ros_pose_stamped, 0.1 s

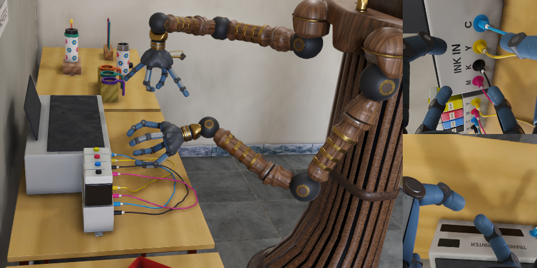R 666 -415 210, 1 0 -100, 71 71 1, 26, tips 0 -23 163, 146 0 158, 0 22 163, -145 0 158. L 812 -110 100, 96 -9 -27, -26 -69 -68, 104, tips 0 67 177, 57 0 179, 0 -56 179, -57 0 179. Base. Camera 1213 1595 959, -33 -85 -41, -94 32 9
right_pose: {position: {x: 0.6658, y: -0.4151, z: 0.2103}, orientation: {x: 0.382, y: 0.924, z: 0.002, w: 0.003}}
right_gripper: {position: 0.0256}
right_thumb: {thumb_x: 0.0000, thumb_y: -0.0228, thumb_z: 0.1626}
right_index: {index_x: 0.1458, index_y: 0.0001, index_z: 0.1577}
right_middle: {middle_x: -0.0002, middle_y: 0.0224, middle_z: 0.1625}
right_ring: {ring_x: -0.1454, ring_y: 0.0000, ring_z: 0.1580}
left_pose: {position: {x: 0.8116, y: -0.1105, z: 0.0996}, orientation: {x: -0.723, y: 0.338, z: -0.567, w: 0.205}}
left_gripper: {position: 0.1041}
left_thumb: {thumb_x: 0.0000, thumb_y: 0.0675, thumb_z: 0.1768}
left_index: {index_x: 0.0566, index_y: 0.0002, index_z: 0.1790}
left_middle: {middle_x: 0.0000, middle_y: -0.0563, middle_z: 0.1786}
left_ring: {ring_x: -0.0566, ring_y: 0.0000, ring_z: 0.1787}
base: {forward: 0.0000, left: 0.0000, turn_left: 0.000}

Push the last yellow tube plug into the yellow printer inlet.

right_pose: {position: {x: 0.6639, y: -0.4182, z: 0.2118}, orientation: {x: 0.383, y: 0.924, z: 0.000, w: 0.001}}
right_gripper: {position: 0.0258}
right_thumb: {thumb_x: 0.0000, thumb_y: -0.0224, thumb_z: 0.1625}
right_index: {index_x: 0.1460, index_y: 0.0001, index_z: 0.1573}
right_middle: {middle_x: -0.0002, middle_y: 0.0226, middle_z: 0.1625}
right_ring: {ring_x: -0.1450, ring_y: 0.0000, ring_z: 0.1584}
left_pose: {position: {x: 0.7715, y: -0.1015, z: 0.1166}, orientation: {x: -0.746, y: 0.345, z: -0.535, w: 0.196}}
left_gripper: {position: 0.0967}
left_thumb: {thumb_x: 0.0000, thumb_y: 0.0585, thumb_z: 0.1788}
left_index: {index_x: 0.0563, index_y: 0.0002, index_z: 0.1786}
left_middle: {middle_x: 0.0000, middle_y: -0.0564, middle_z: 0.1786}
left_ring: {ring_x: -0.0568, ring_y: -0.0001, ring_z: 0.1786}
base: {forward: 0.0002, left: 0.0000, turn_left: 0.000}
